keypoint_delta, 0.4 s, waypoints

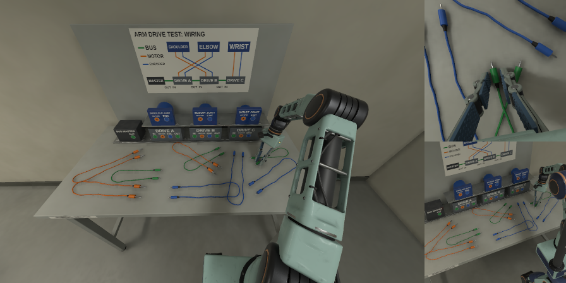R 264 640 547, -23 96 -17, -59 0 80, 22. Base. Camera 664, 0 67 74, 100 0 0

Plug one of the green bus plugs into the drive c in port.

R504502502486500518512500482
